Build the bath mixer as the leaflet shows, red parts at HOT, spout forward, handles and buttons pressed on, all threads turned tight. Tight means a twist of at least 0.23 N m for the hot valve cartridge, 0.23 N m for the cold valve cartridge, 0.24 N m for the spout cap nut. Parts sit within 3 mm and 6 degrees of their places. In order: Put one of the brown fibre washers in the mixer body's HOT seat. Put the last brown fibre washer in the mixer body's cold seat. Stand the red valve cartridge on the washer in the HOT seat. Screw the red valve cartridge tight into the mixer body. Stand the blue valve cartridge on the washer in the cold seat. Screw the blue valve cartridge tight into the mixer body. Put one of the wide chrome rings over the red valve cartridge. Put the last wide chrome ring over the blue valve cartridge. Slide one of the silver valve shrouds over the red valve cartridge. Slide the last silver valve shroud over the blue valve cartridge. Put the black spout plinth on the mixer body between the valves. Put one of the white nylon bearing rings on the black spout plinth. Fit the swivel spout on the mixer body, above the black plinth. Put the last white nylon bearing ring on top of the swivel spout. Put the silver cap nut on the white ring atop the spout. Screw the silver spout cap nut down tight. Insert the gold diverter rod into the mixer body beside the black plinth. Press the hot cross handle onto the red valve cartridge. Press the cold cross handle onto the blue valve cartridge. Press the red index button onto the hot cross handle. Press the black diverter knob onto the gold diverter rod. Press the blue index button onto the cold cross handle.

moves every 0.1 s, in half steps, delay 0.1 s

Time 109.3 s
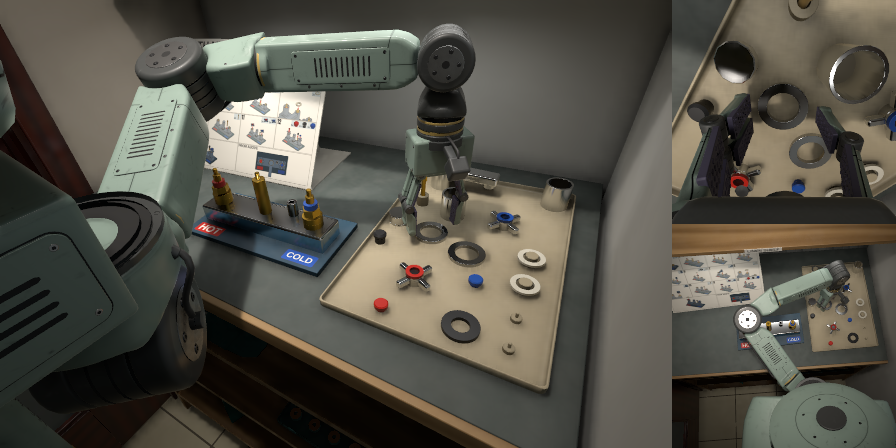C536 R533589375500600500599500512064e443531387

hold
R500504500
R499508498
R499514498
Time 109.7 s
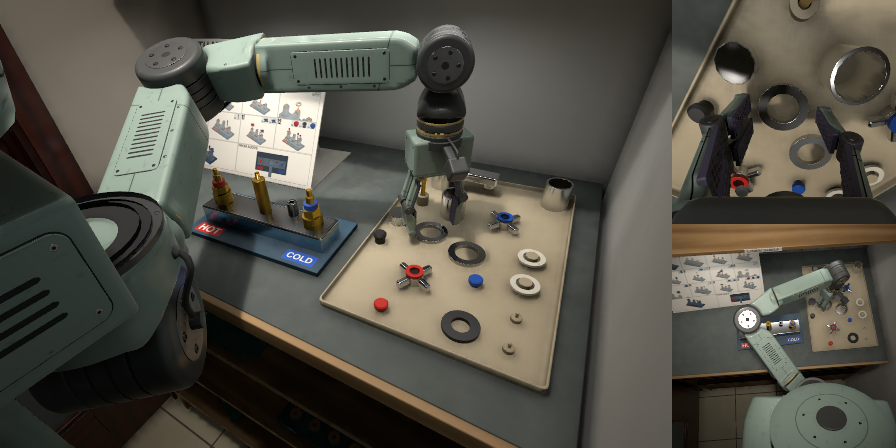C536 R533590375500600500599500512064e443531387

R498520501
R500518500
R500510500
R500504500
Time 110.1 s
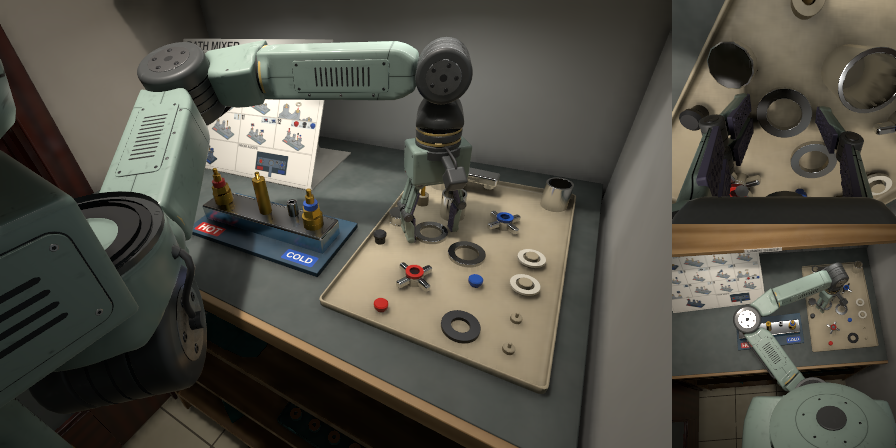C536 R533593375500600500599500512064e443533387

hold
R500500500500500500483
hold
hold
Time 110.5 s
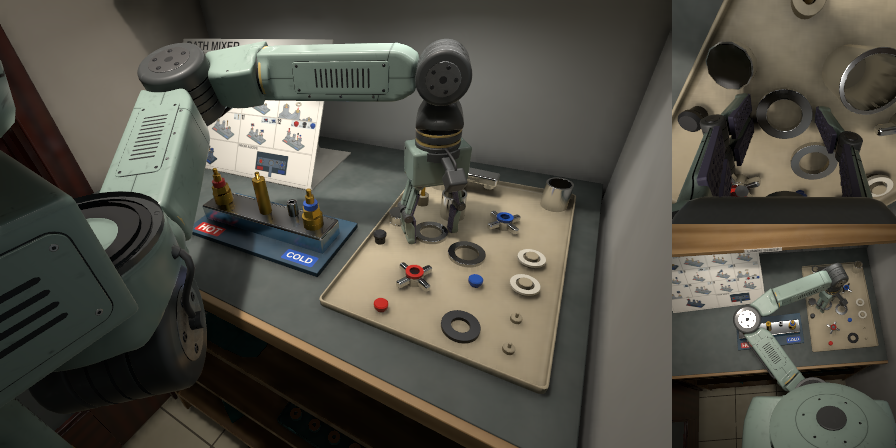C536 R533593375500600500599500512057e443533387

hold
hold
hold
R500500500500500500493
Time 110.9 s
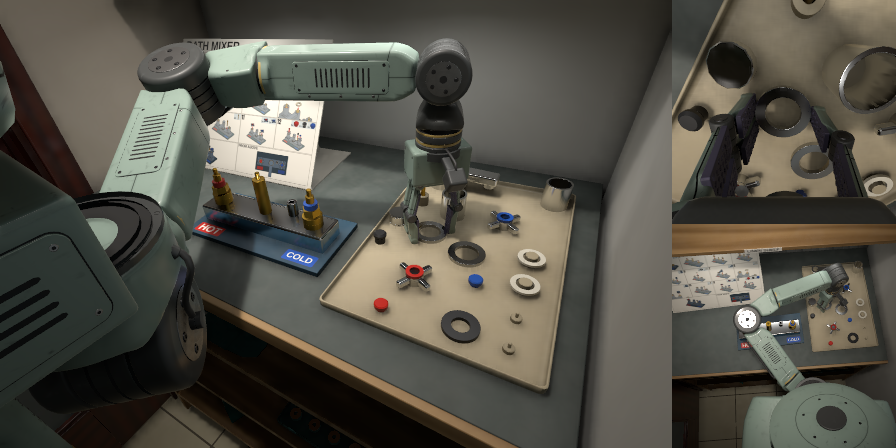C536 R533593375500600500599500512053e443533387

R500500500500500500504
hold
hold
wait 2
R500484500
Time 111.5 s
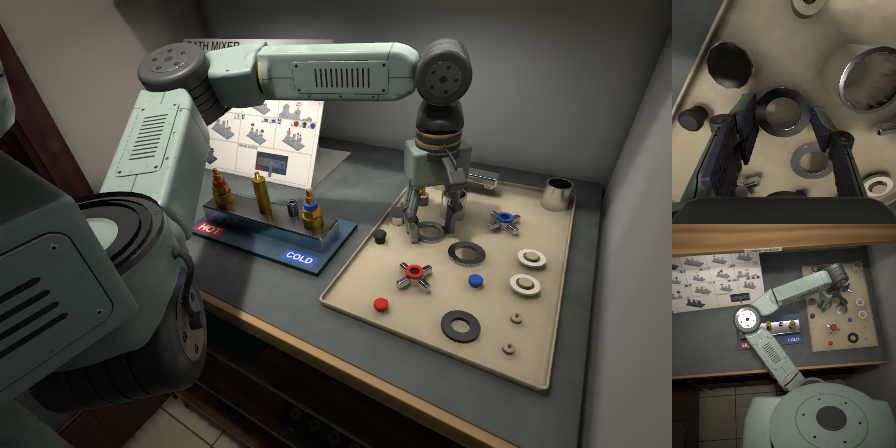C536 R533593375500600500599500512053e443533387

R497468502
R486458505
R473454507
R449452512
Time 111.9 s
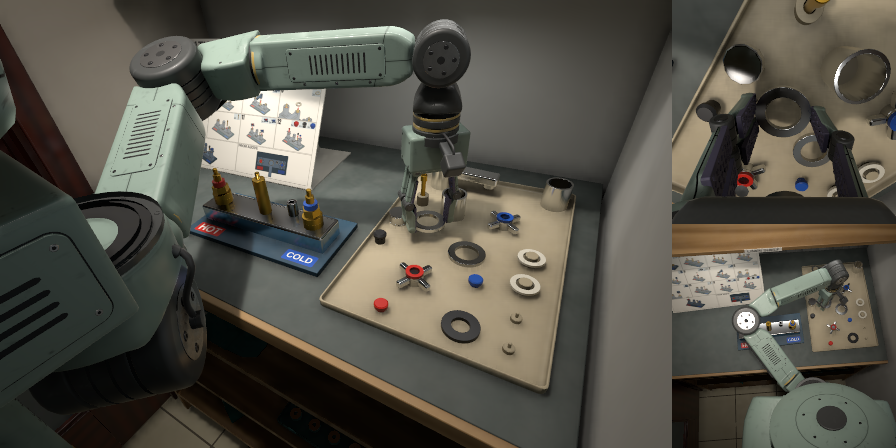C536 R530585376500600500599500513053e440529386

R428454517
R412454521
R403450523
R403450523
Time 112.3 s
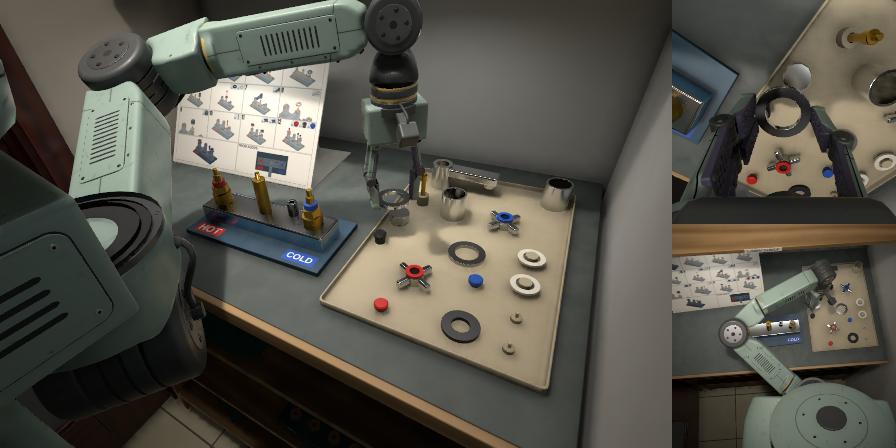C536 R512575380501600500599499512053e423528381

R401452524
R400456525
R399462524
R395466526e423510454
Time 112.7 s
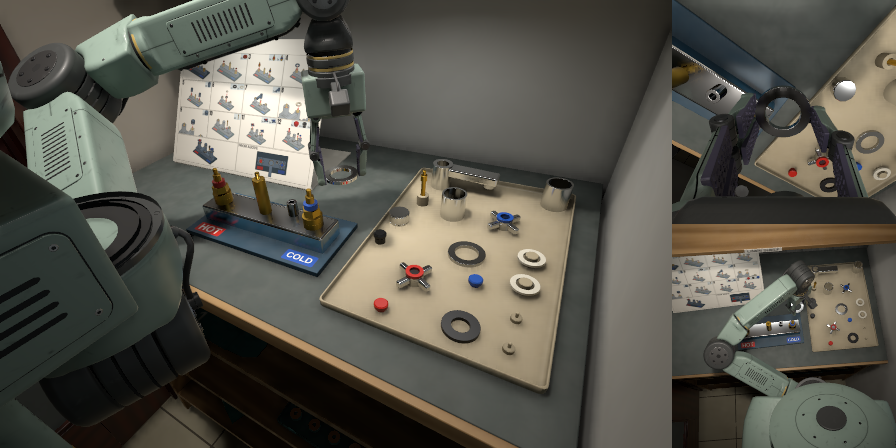C536 R491565386501600500599499512053e404529373

R395472526e427506449
R391476527e424490432
R391482527e430488427
R394488527e440484423
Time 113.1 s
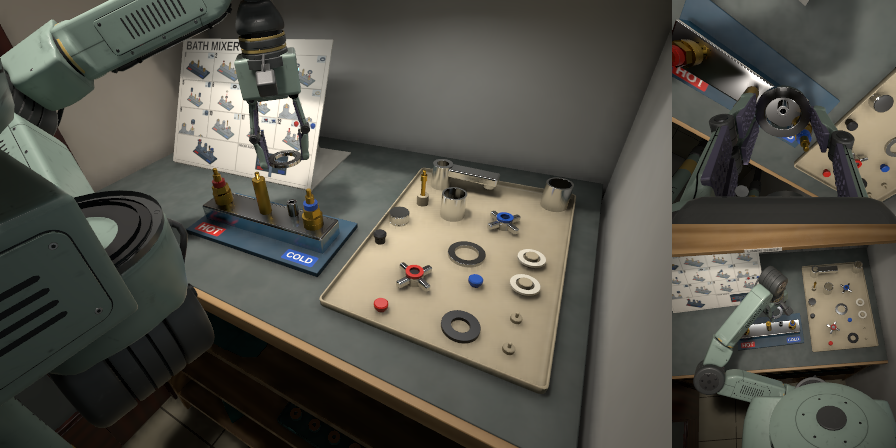C536 R468560391501600500599499512053e389529360

R394490527e444494429
R400492522e456498438
R412494521e465490441
R434502518e477490455
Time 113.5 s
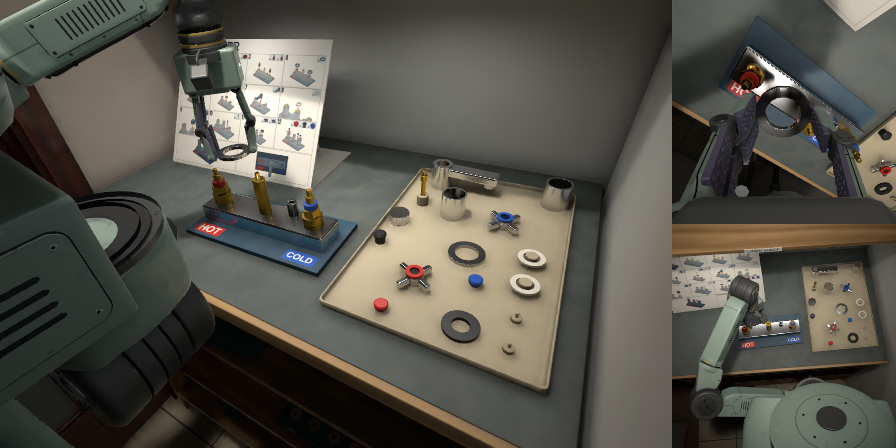C536 R447559396501600500599499512053e378527346

R452508512
R469518508
R485520503
R496514501
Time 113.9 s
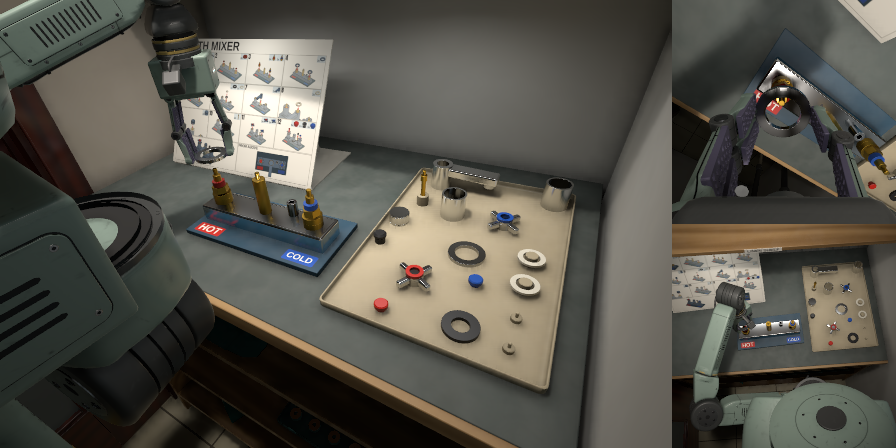C536 R440562398500600500599500512053e375529342

hold
hold
hold
R500506500
R500514500
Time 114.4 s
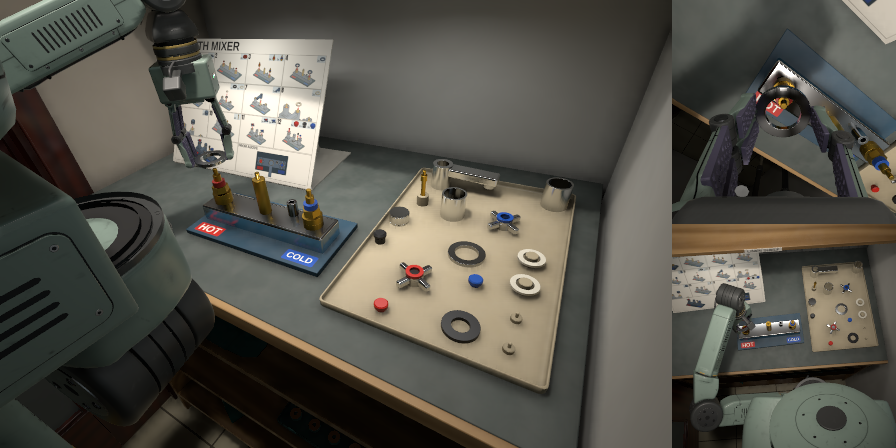C536 R440563398500600500599500512053e375530342

R502528499
R502536499
R500540500
R500536500
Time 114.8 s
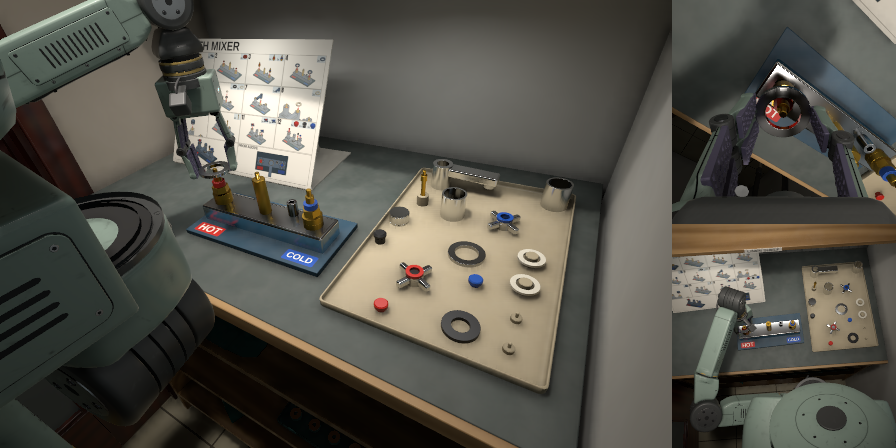C536 R440570398500600500599500512053e374533342

R500528500
R500518500
R499514498
R500516500
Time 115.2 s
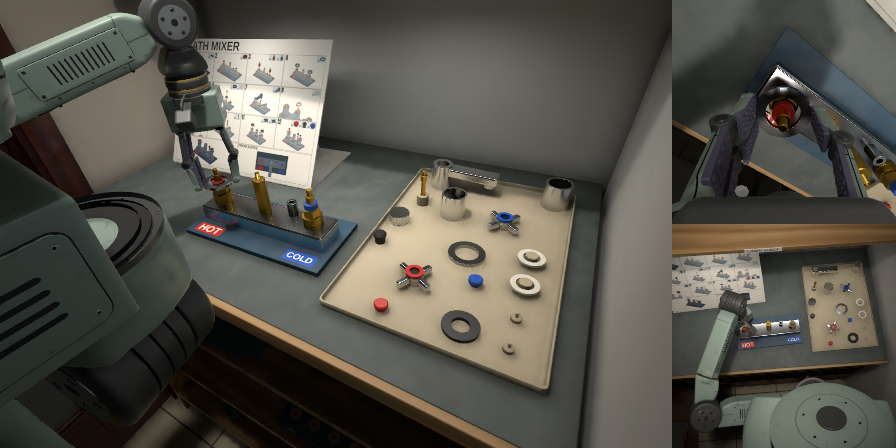C536 R440574398500600500599500512053e373536342

R500524500
R500532500
R500532500
R500528500
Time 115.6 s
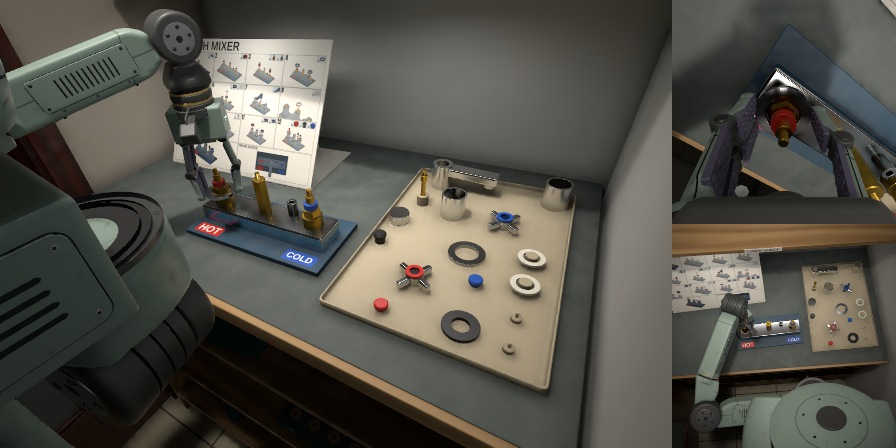C536 R440580398500600500599500512053e372539342

R500520500e498502497
R500510500
hold
hold
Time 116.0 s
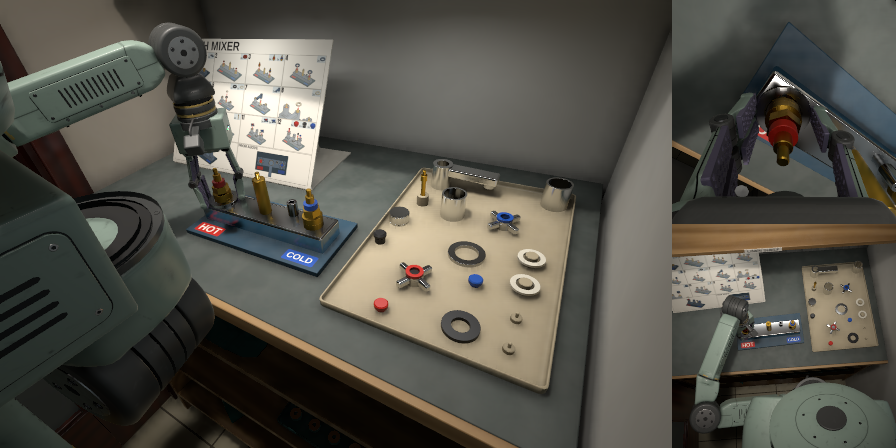C536 R440583398500600500599500512053e372539342

R500500500500500500510
R500500500500500500509
hold
hold
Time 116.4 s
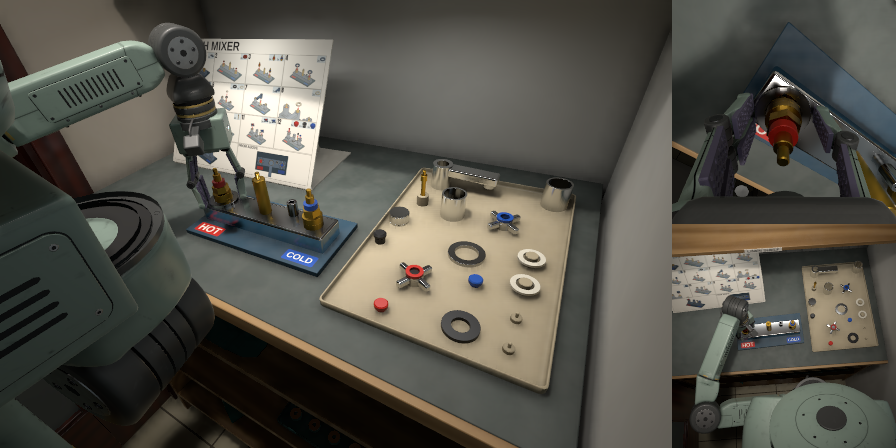C536 R440583398500600500599500512062e372539342

R500498500
R502486499
R503468498
R508444497
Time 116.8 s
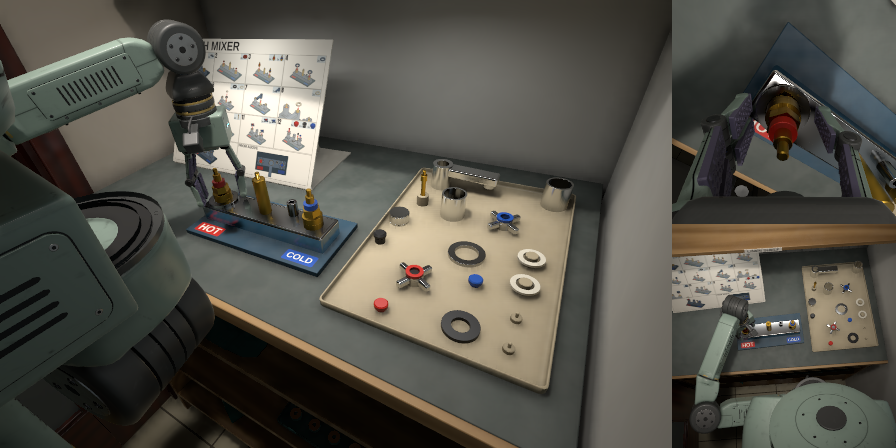C536 R440580398500600500599500512062e372538342

R512430496
R521432492
R529444489
R544460486
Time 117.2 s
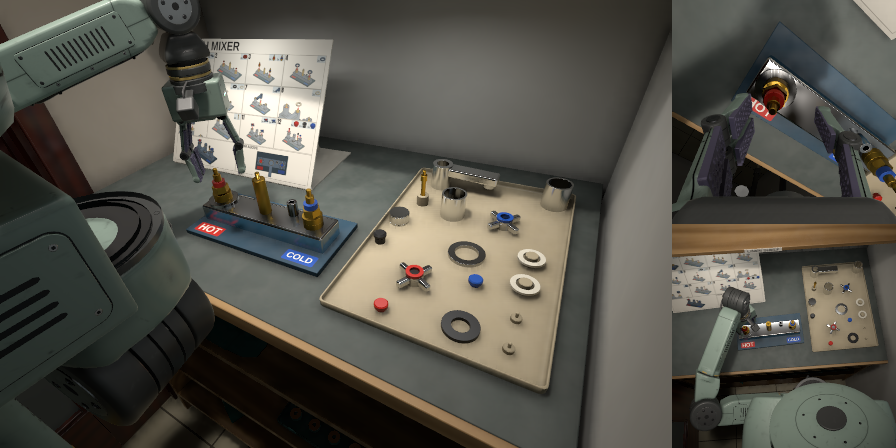C536 R445566396500600500599500512062e376531343

R559474480
R579484473e535464529
R593488468e543472543
R602492464e550490560
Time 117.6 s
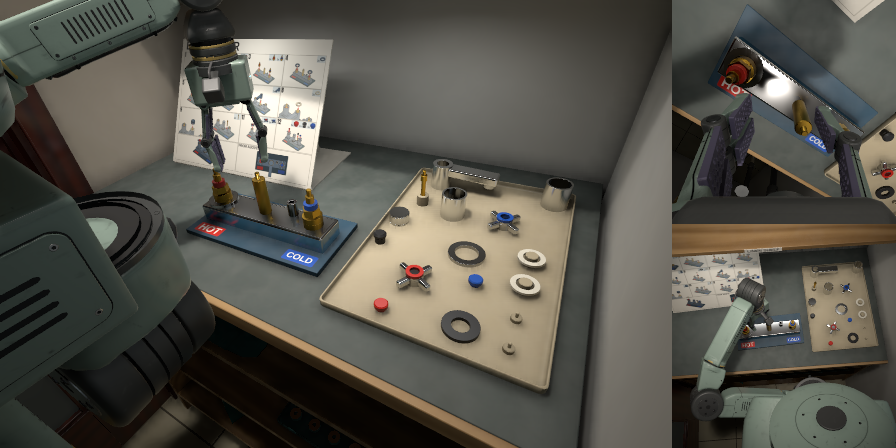C536 R460562391500600500599500512062e383524350

R604496462e557502570
R606502463e566506575
R604506462e571496565
R604512462e573482551
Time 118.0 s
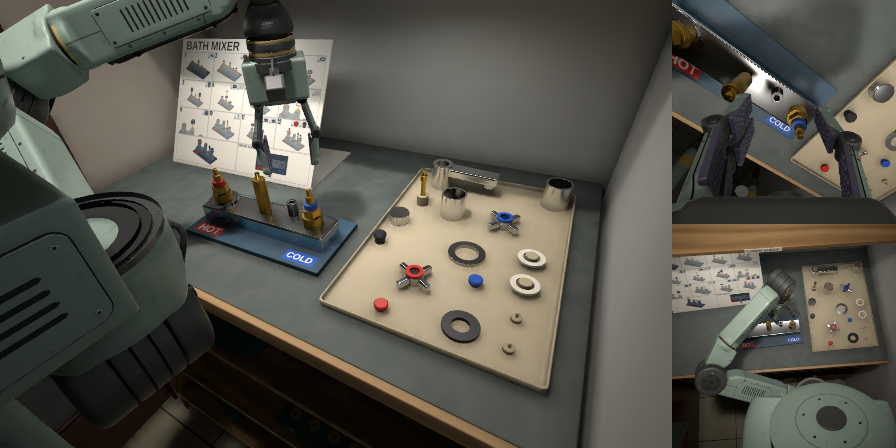C536 R482562383500600500599500512062e397523365

R604516462e579478544
R599526466e582506556
R597536467e584516555
R594546467e585514547
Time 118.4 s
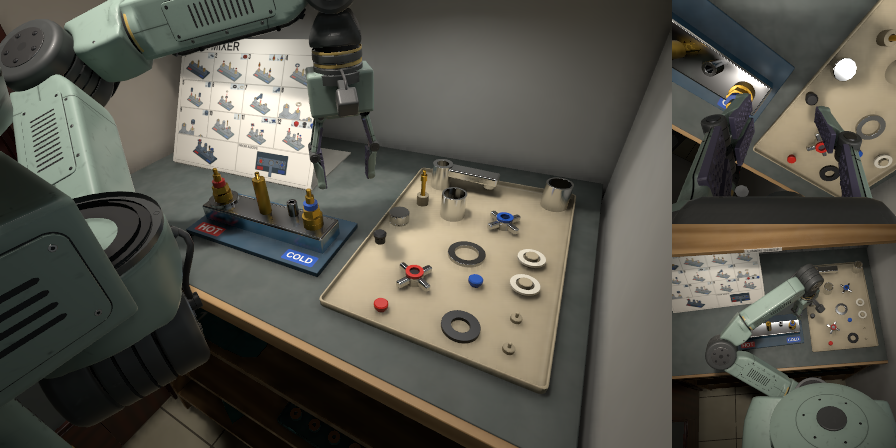C536 R504567375499600500599501512062e416522376

R593550468e588528547
R593552468e592534545
R594554467
R591550469
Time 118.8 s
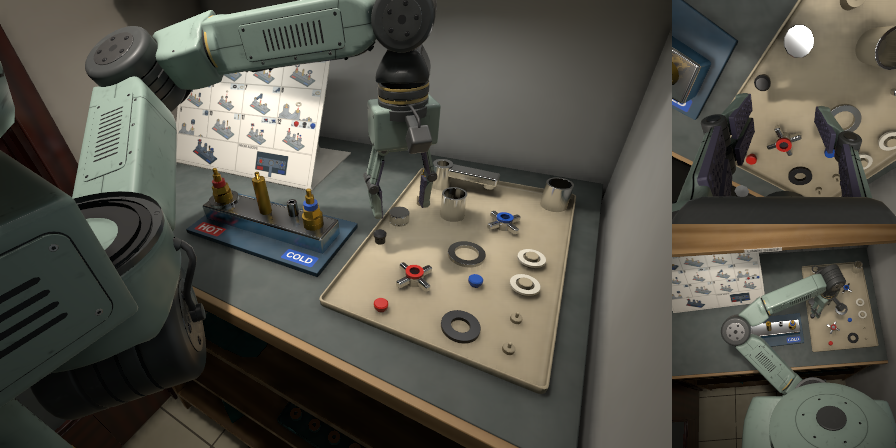C536 R524578368499600500599501512062e436527384

R587548470
R574542476
R559534480
R542522487
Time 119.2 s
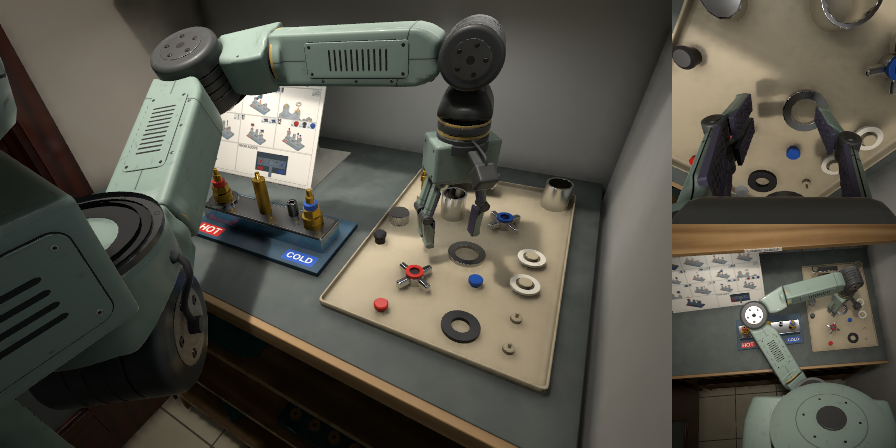C536 R539587362499600500599501512062e453529386

R529516492
R513508498
R504502499
hold
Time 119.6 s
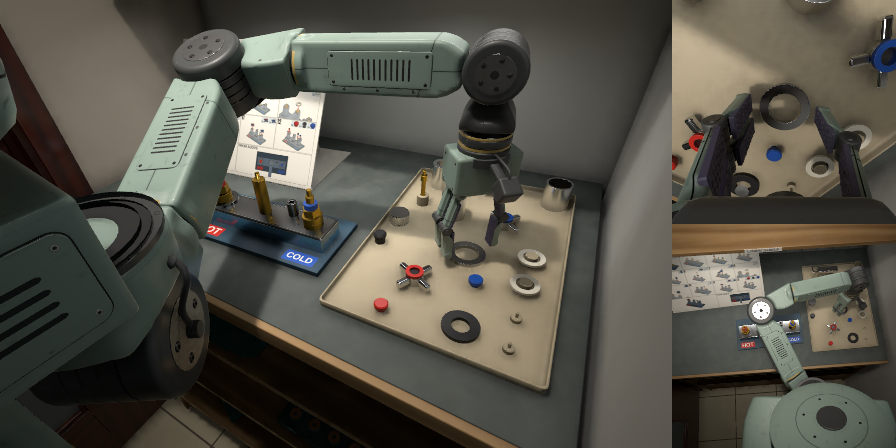C536 R543589361500600500599500512062e457530386

hold
R498506501
R500512500
R500518500
R500520500
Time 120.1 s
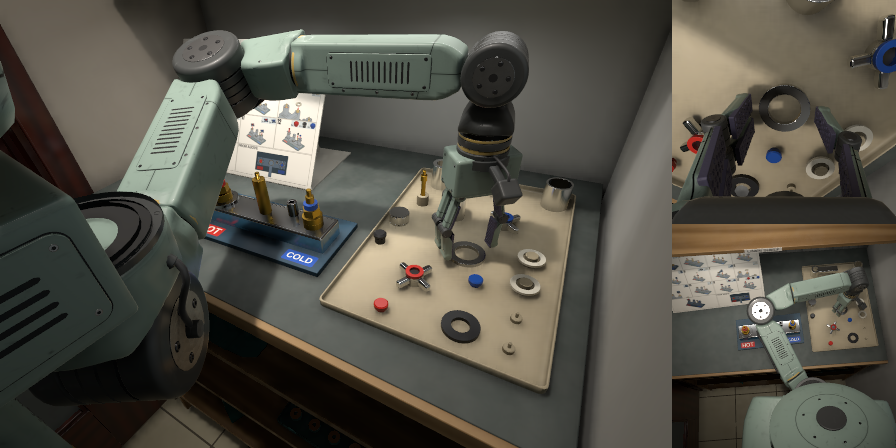C536 R543591361500600500599500512062e457531387

R500514500
R500508500
hold
hold
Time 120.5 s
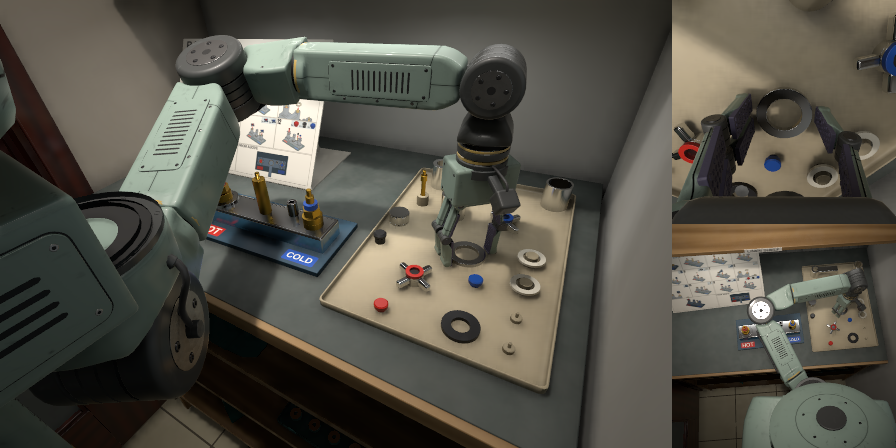C536 R543593360500600500599500512062e457532387

R501498502500500500485
hold
R500500500
hold
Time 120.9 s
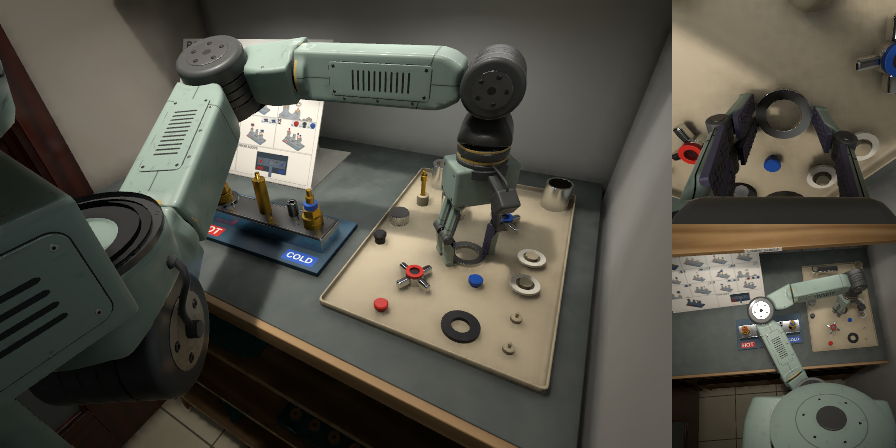C536 R544593361500600500599500512054e457532387

hold
hold
hold
R500500500500500500504
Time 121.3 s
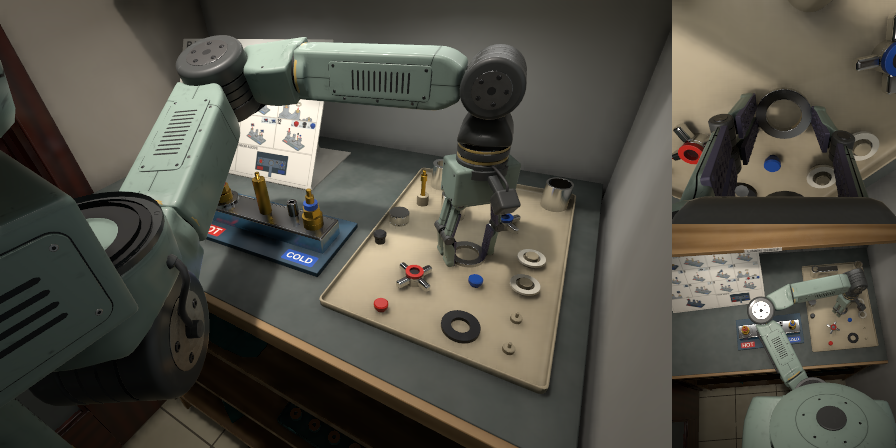C536 R544593361500600500599500512054e457532387

hold
hold
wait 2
R496486501
R487472502
